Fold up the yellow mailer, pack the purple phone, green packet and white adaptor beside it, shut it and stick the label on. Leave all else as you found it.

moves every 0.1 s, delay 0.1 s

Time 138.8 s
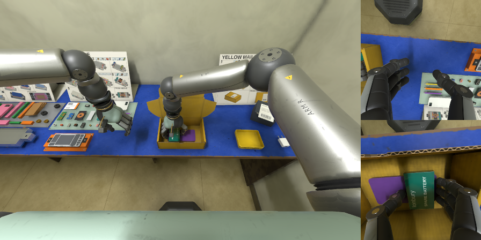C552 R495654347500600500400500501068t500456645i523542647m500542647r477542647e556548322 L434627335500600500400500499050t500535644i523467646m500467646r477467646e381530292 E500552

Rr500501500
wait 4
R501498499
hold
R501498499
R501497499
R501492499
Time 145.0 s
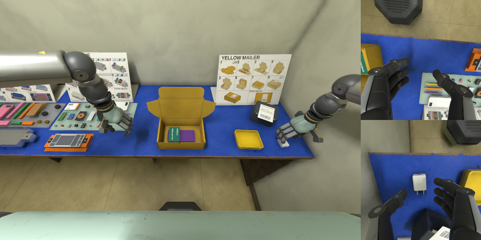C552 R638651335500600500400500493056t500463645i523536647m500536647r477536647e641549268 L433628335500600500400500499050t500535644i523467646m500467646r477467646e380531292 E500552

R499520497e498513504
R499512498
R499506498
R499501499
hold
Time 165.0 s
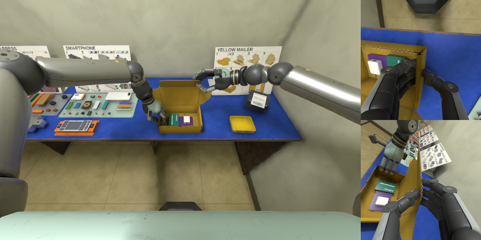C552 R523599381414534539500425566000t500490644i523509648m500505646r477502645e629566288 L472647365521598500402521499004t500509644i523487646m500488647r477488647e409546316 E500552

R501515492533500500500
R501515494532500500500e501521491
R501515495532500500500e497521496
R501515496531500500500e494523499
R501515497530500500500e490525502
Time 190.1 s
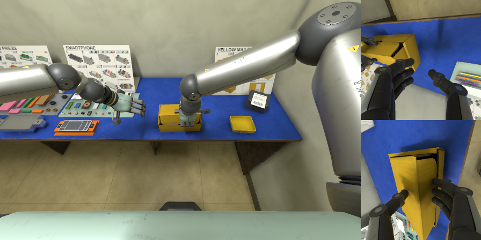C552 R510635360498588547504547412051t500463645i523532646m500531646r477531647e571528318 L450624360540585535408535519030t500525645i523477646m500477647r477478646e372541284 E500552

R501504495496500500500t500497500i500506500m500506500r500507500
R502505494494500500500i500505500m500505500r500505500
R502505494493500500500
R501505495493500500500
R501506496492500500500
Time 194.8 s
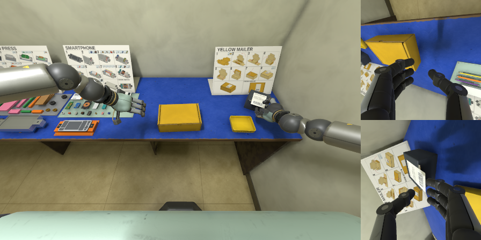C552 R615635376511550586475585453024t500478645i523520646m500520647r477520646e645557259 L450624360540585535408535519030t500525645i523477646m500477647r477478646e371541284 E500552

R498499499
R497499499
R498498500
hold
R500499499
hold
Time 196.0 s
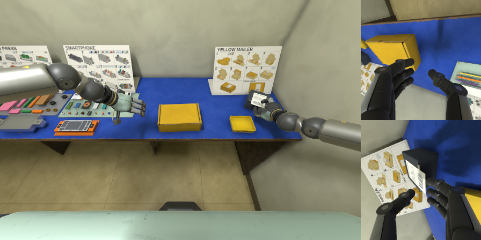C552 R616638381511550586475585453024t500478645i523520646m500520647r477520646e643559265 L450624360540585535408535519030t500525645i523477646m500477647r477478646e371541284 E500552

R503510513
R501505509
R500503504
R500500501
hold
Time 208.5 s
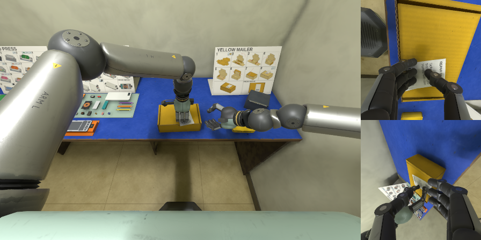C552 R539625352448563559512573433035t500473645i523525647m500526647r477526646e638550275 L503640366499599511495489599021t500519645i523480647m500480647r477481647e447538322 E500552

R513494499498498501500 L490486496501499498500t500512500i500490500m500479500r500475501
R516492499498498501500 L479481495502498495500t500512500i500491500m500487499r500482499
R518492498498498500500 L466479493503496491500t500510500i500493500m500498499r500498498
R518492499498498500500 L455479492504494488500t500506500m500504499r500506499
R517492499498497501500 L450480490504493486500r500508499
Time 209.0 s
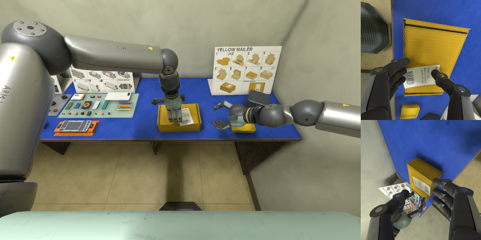C552 R548622351446564554514571431050t500466645i523533647m500533647r477533646e642550266 L490631364511598515487486598052t500533645i523468647m500464647r477462647e422534319 E500552

R515494499498498501500 L449480490504493485500m500503500e422498469
R511496499498499500500 L450481491503493485500e426503462
R506498499 L451482490503494486500e434508458
L452483491502494486500
L460485492502495488500
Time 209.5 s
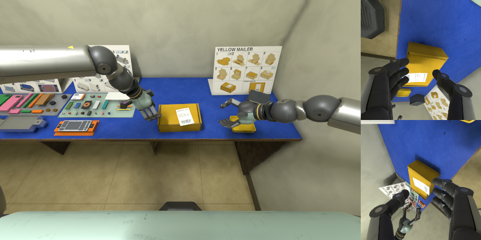C552 R553620351444565551515569429050t500465645i523533647m500533647r477533646e644550262 L464620359534591525471485594050t500534645i523467647m500467647r477467647e383536297 E500552

R499499499 L472490495501497492500
L484494497500498495500
L495497499500499498500
hold
hold
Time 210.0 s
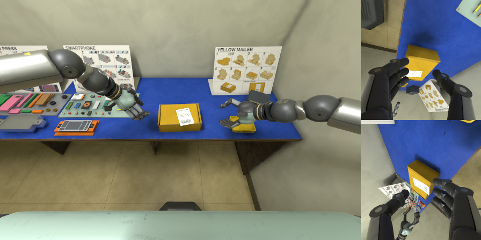C552 R553620352444565551515569429050t500465645i523533647m500533647r477533646e644550262 L456618358541587527466486593050t500534645i523467647m500467647r477467647e374539288 E500552

hold
Ri500507501m500497501r500507501
hold
Ri500507500r500507500
Ri500507500m500497501r500507500
Ri500507500m500497501r500507500
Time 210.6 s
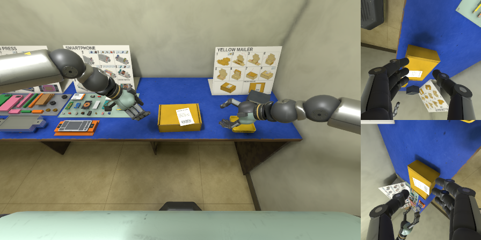C552 R553620351444565551515569429047t500465645i523540647m500531648r477540647e644550262 L456618358540587527466486593050t500534645i523467647m500467647r477467647e375539288 E500552

Ri500507500m500497501r500507500
Ri500507500m500497501r500507500
Ri500507500m500497501r500507500
Ri500506499m500496500r500507499
Ri500504499m500495500
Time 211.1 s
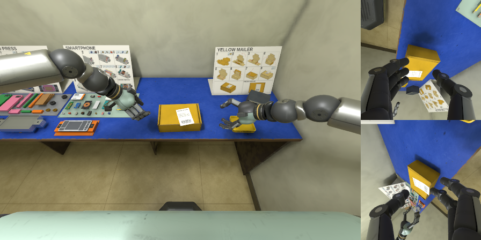C552 R553620351444565551515569429043t500465645i523551647m500526649r477550647e644550262 L456618358540587527466486593050t500534645i523467647m500467647r477467647e375539288 E500552

Rm500495499
Rm500495500
Ri500501500m500495499
Rm500495499
Rm500495499
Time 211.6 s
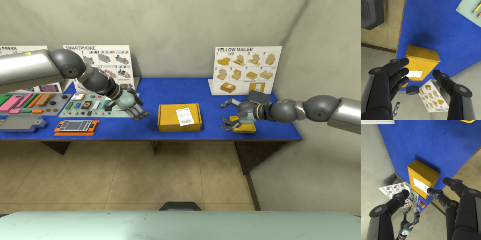C552 R553620351444565551515569429035t500466645i523554647m500518648r477554646e644550262 L456618358540587527466486593050t500534645i523467647m500467647r477467647e375539288 E500552

Rm500496500
Rm500496500
Rm500496499
Rm500495499
Rm500495499
R497501497501500500500m500496499 L502501500500501502500t500496500i500504500m500504500r500503500
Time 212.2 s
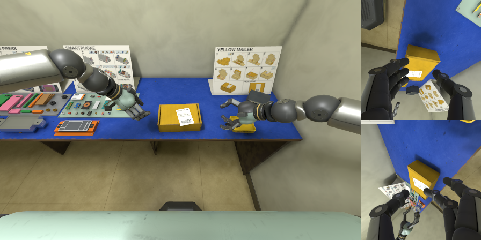C552 R553620351444565551515569429028t500466645i523554647m500511647r477554646e644550262 L456618358540587527466486593050t500534645i523467647m500467647r477467647e375539288 E500552

R492503495502501499500 L507503503500502504500t500493500i500508500m500507500r500507500
R483508492505504497500 L515507507499504508500t500490500i500511500m500510500r500510500
R472513489507507495500 L523511512497506514500t500488500i500511500m500511500r500511500
R465517486509508494500 L529515515496507517500t500488500i500511500m500512500r500512500
R460518485510508494500 L533516517496508519500t500495500i500506500m500506500r500505500
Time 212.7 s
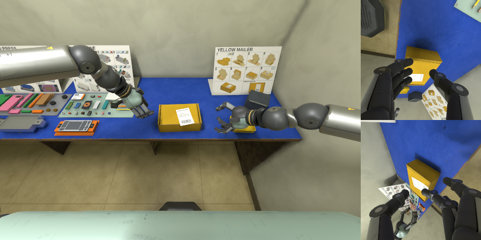C552 R544625348451563560514574434025t500465645i523554647m500509646r477554646e641552271 L464622363528593522476485596028t500524645i523478647m500478647r477477647e392534304 E500552

R461517484510508495500 L531516516496508518500t500495500i500505500m500505500r500505500e573489539
R463515484510508496500 L528514514496508515500t500497499i500503499m500502499r500502499
R466514486510507496500e470546535 L523513511496506512500t500492497i500505498m500504498r500504498
R468513491507505497500e470555525 L517513507498504509500t500498500i500501500m500501500r500502500
R469514496505504498500e466559519 L512514504499503506500t500497499i500502500m500502500r500501500
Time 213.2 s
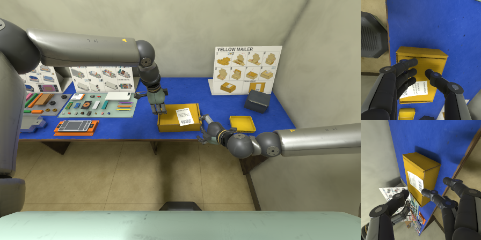C552 R525634341466556576513583445025t500465645i523554647m500509646r477554646e626571290 L478630370503599511493489599013t500515644i523486646m500485646r477484645e424532318 E500552

R468515501504503499500e461556517 L509515503499502503500t500494498i500503499m500503499r500503499
R467517506503502499500e461542517 L505515502t500501501i500499500m500500501r500500501
R469515512e468526514 L503514500m500499501r500500501
R476511514 L501511499t500504502
R484507512 L500507499
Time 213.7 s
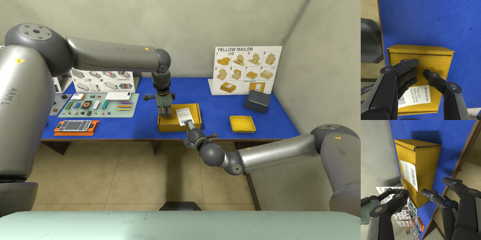C552 R509642345470553579513585448025t500465645i523554647m500509646r477554646e609590298 L482639371499600510495490599012t500515644i523486646m500485647r477485647e431537321 E500552

R492503508 L500504499
R497501504
L500502499
L500502499m500499500
hold
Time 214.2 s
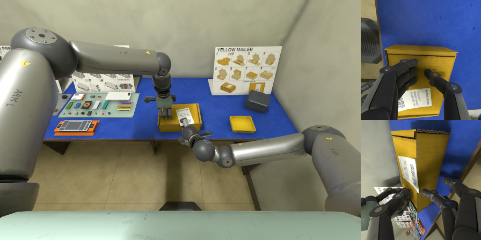C552 R506644349470553579513585449025t500465645i523554647m500509646r477554646e608592298 L482640372499599510495490599013t500516645i523485646m500486646r477486646e431538321 E500552

hold
R498501500 Lr500499501
R497502501 Lm500498501
R497501503 Lr500498501
R498500504
R498497503
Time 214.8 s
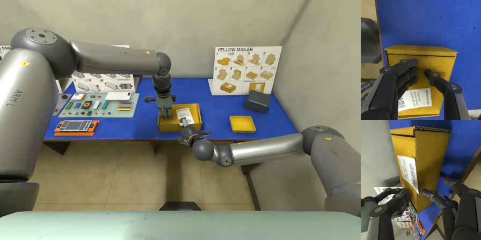C552 R505645350470553579513585449025t500465645i523554647m500509646r477554646e607593298 L482640372500599510495490599013t500516645i523485646m500486646r477486646e431538321 E500552

R498494501499500500500 Lm500498501
R499493500498500500500
R501492500497500499500 Lr500498501
R501493500497500499500 Lm500497501
R502495501497500499500
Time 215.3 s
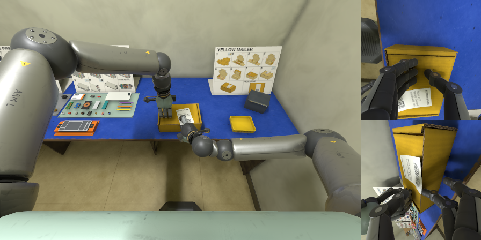C552 R505641351470555578513583446025t500465645i523554647m500509646r477554646e610595295 L482640372500599510495490599013t500516645i523485646m500486646r477485646e431538321 E500552

Rm500499500
hold
hold
R500498500
R501497502499500500500
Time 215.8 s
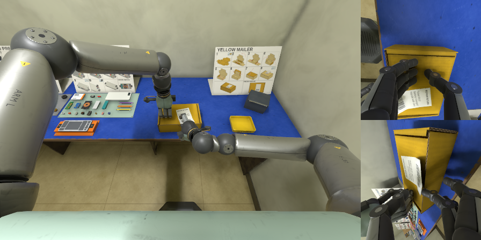C552 R505641352470557577514582444025t500465645i523554647m500508646r477554646e610597293 L482640372500599510495490599013t500516645i523485646m500485646r477485646e431538321 E500552

R502497503497500500500
R503498504496500499500 Lm500497501r500498502
R504498506497500499500
R505498506497500499500 Lr500497502
R506499506497500499500
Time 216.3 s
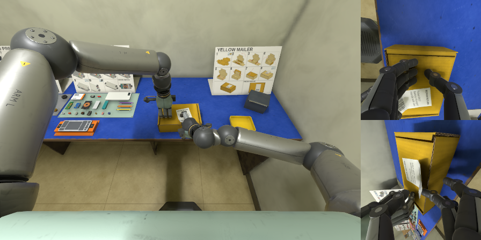C552 R507639354471561574515579440025t500465645i523554647m500508646r477554646e609603289 L482640372500599510495490599014t500516645i523485646m500485647r477486647e431538321 E500552

R506499505 Lr500497501
R504499503499500499500
R503499502
R501500501499500500500 Lr500497501
hold
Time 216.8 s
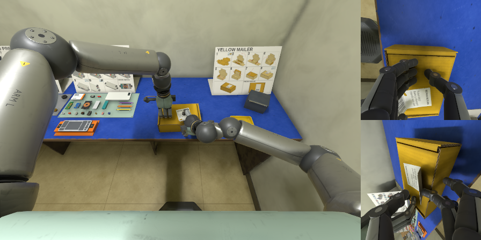C552 R509639357472563572516577438025t500465645i523554647m500508646r477554646e609604288 L482640372500599510495490599014t500516645i523485646m500484647r477485647e431538321 E500552

hold
R500499499 Lm500499501
hold
Rt500508500
Rt500506501
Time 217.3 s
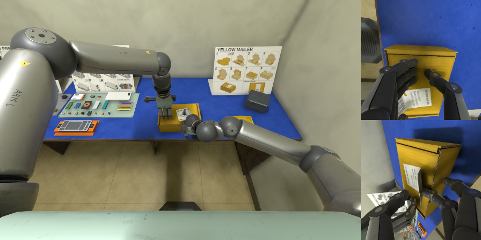C552 R509639357471564571515577438023t500467645i523554647m500508646r477554646e609604288 L482640372500599510495490599014t500516645i523485646m500484647r477485647e431538321 E500552

Rt500508499
Rt500509499
Rt500509499 Lr500496501
Rt500508499
Rt500508499 Lm500500501
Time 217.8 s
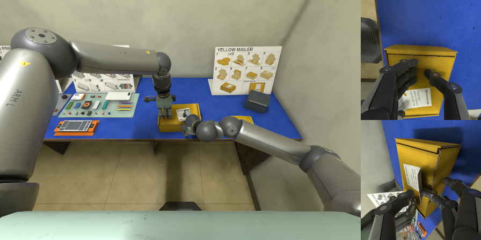C552 R509639357471564571515577438012t500478644i523554647m500508646r477554646e609604288 L482640372500599510495490599014t500516645i523485646m500484647r477485647e431538321 E500552

Rt500508499
Rt500508499
Rt500508498
Rt500508498
Rt500508498 Lr500498501
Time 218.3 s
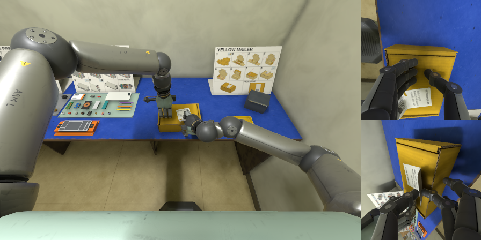C552 R509639357471564572515577438001t500489643i523554647m500508646r477554646e609604288 L482640372500599510495490599014t500516645i523485646m500485647r477484647e431538321 E500552

Rt500507498
Rt500506499
Rt500506499
Rm500498499
Rt500506499m500496499
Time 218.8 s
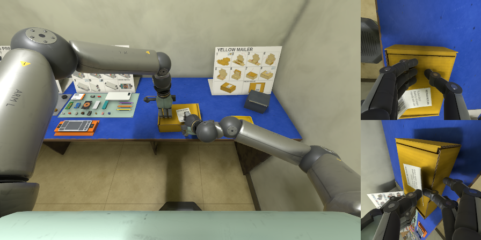C552 R509639357471564572515577438000t500495642i523554647m500510647r477554646e609604288 L482640372500599510495490599014t500516645i523485646m500485647r477485647e431538321 E500552

Rt500506499m500494498 Lm500499500
Rt500507498
Rt500509496 Lr500498501
hold
hold
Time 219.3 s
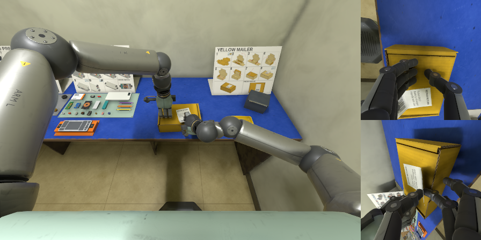C552 R509639357471564571515577438000t500498642i523554647m500511648r477554646e609604288 L482640372500599510495490599014t500516645i523485646m500485647r477485647e431538321 E500552

Rt500503496m500495498
Rt500501497m500493497 Lr500499501
hold
Rt500503496
Rt500506496i500504500r500503500
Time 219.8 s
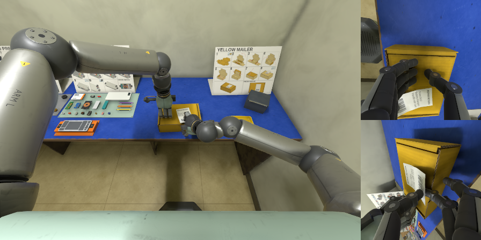C552 R509639357471564571515577438000t500497641i523554647m500510647r477554646e609604288 L482640372500599510495490599014t500516645i523485646m500485647r477485647e431538321 E500552

Rt500508496
Rt500506499i500505500r500504500
Ri500504500m500495499r500504500
Ri500504500
Rt500505498i500504500r500503500
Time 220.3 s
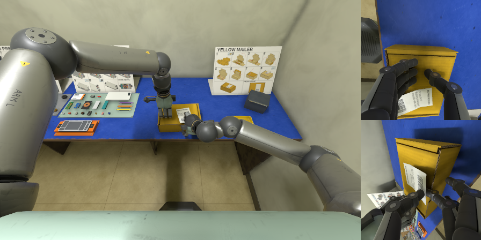C552 R509639357471564572515577438000t500499641i523560647m500511648r477559646e609604288 L482640372500599510495490599014t500516645i523485646m500485647r477485647e431538321 E500552

Ri500504500r500503500
Ri500504500r500503500
hold
hold
R499499500
R499497500
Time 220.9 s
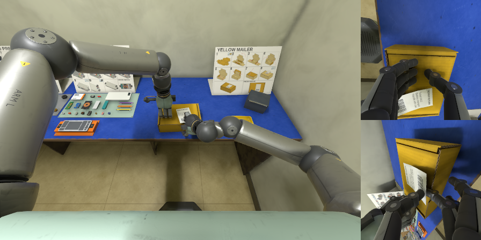C552 R509639357471564571515577438000t500499641i523565647m500511648r477562647e609604288 L482640372500599510495490599014t500516645i523485646m500485647r477485647e431538321 E500552

R499494500
R500491500e495505500 Lr500499501
R499489501
R499488502500501500500 L500501499
R498489503500502500500 L500497500
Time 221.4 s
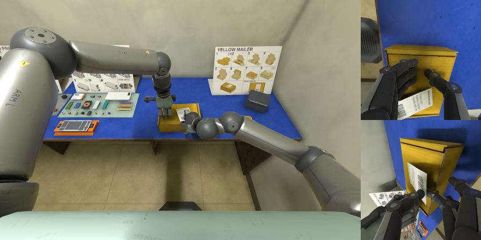C552 R509634357472564572515577438000t500499641i523566647m500511648r477562647e606606289 L482640372500599510495490599014t500516645i523485646m500485647r477485647e431537321 E500552

R496491503500504500500 L500492503
R494494505500506500500 L501485509r500501500
R492496505500507499500 L503480516m500501500
R492498505500508499500 L507480523r500501499
R492498505500508500500 L511482527
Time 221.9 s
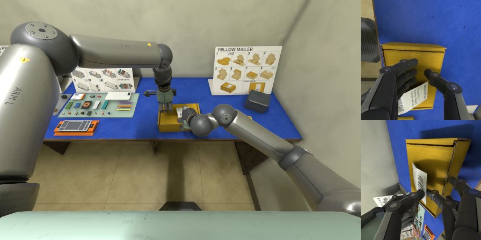C552 R506632360480564574509577436000t500499641i523566647m500511648r477562647e594612291 L484632379500599510495490599014t500516645i523485646m500485647r477485647e437535321 E500552

R494498504500506500500 L518487524
R496499502500503500500i500503499m500496498r500503500 L525492519
Ri500504499m500494498 L530497513
R499498499501501500500i500504499r500503500 L532499509
Rr500503500 L527500506
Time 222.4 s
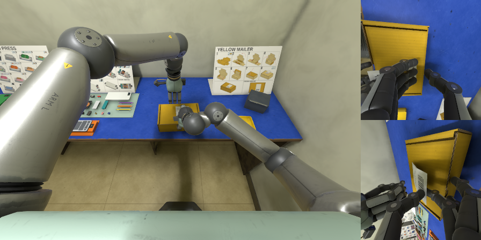C552 R504632362484564575505577436000t500500641i523570646m500512648r477565647e588615292 L497629389500600510495490599013t500516645i523485646m500485647r477485646e458539320 E500552

Rr500503500 L518500503
Ri500501500r500503499 L507499501
L501499499501500500500
hold
hold
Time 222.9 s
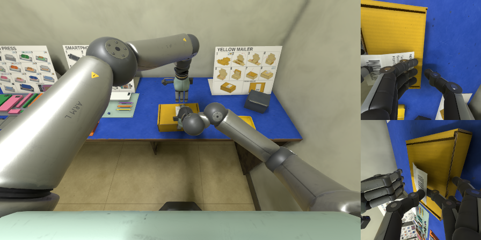C552 R504632362484564576504577436000t500500640i523572645m500512648r477569646e588614292 L503629390499599510495489599013t500516645i523485646m500485647r477485646e465541319 E500552

R500499499
hold
hold
L498500497
hold
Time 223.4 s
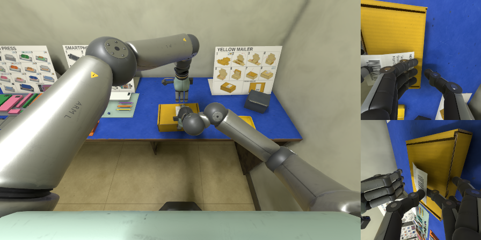C552 R504632362484564576504577436000t500500640i523572645m500512648r477569646e588614292 L502629390499599511495489599013t500516645i523485646m500485647r477485646e465541319 E500552

L498499498
hold
hold
Ri500501500r500501500
hold
Ri500501500
Ri500501500r500501500
Ri500502500
hold
Ri500502499r500501500
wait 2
R500500499
R500501499
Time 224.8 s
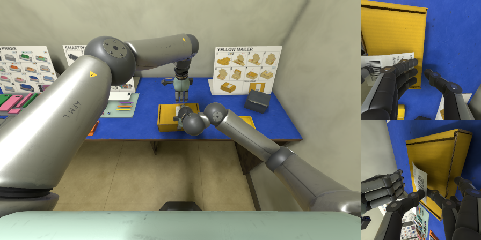C552 R504632362484564576504577436000t500500640i523576644m500512648r477572645e589614292 L502629390499599511495489599013t500516645i523485646m500485647r477485646e464541319 E500552

R500503498500499500500
R499504498 L499500498
R500505499500499500500 L499502497
R500506499 L499504496
R500506499500499500500 L498506496
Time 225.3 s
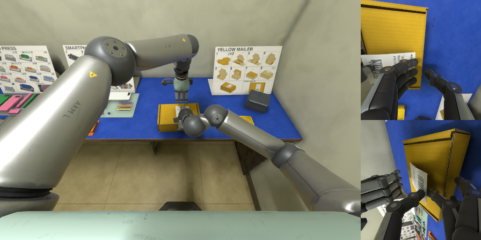C552 R505635362483564575505577436000t500500640i523576644m500512648r477572645e594608295 L502630390499599511495489599013t500516645i523485646m500485647r477485646e464541320 E500552

R500505499 L498509496
R500504499500499500500 L499510495
R500502499 L499509495
L499506496
L499503497
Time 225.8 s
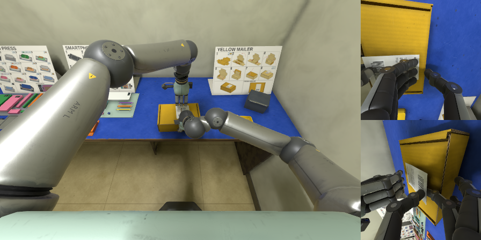C552 R505637362482564575506577436000t500500640i523576644m500512648r477572645e597605296 L502635388499599511495489599013t500516645i523485646m500485647r477485646e462543320 E500552

R499499499 L499501497
hold
hold
hold
L499500499
L499502498
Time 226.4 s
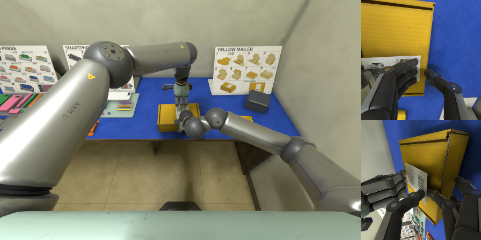C552 R505637362482564575506577436000t500500640i523576644m500512648r477572645e597604296 L502636388499599511495489599013t500516645i523485646m500485647r477485646e462543320 E500552

L499505498
L499506498
L499507498
L499507497
L499506498
